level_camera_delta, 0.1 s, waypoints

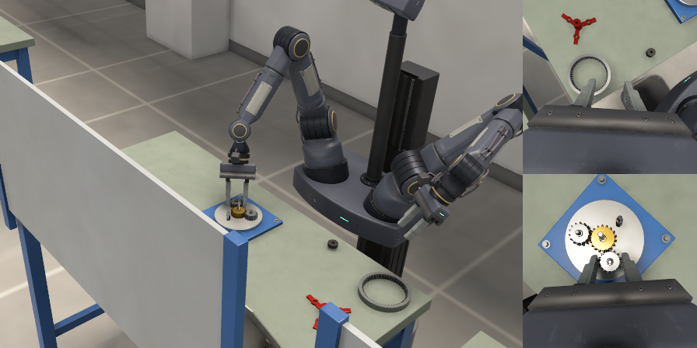R -18 1161 1676, -1 89 -46, -100 0 1, 40. L 446 1034 1397, -57 82 -6, -12 0 99, 48. Base. Camera 1208, 3 53 85, 100 -5 0

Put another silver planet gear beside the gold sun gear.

R500505500500501500460 L500500499 B500499500
